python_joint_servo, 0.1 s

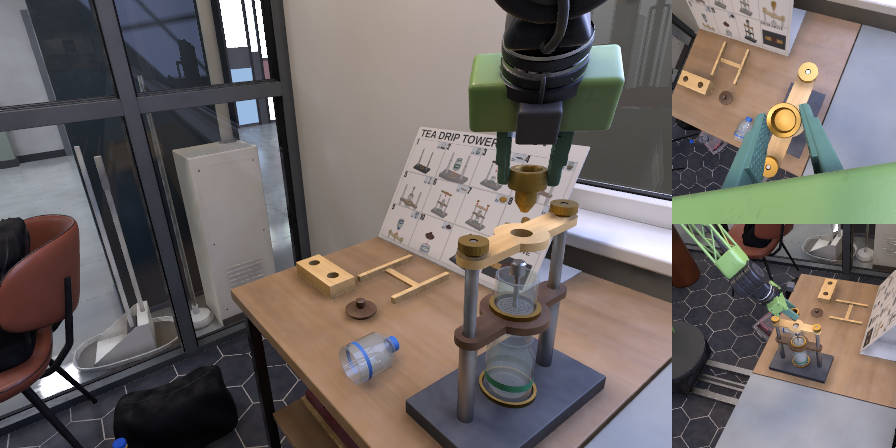R joints 18 47 87 49 35 90, 1026 -201 310, 45 31 -84, 57 -82 0, 37. Torso joints 736. Base. Camera 625 -454 445, 49 79 -37, 83 -55 -8
arm.servo_j([0.311, 0.817, 1.511, 0.850, 0.613, 1.568])
arm.gripper.move(0.037)
torso.move(0.736)
base.move(0.000, 0.000, 0.000)

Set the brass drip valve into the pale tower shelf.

arm.servo_j([0.311, 0.820, 1.512, 0.854, 0.611, 1.563])
arm.gripper.move(0.027)
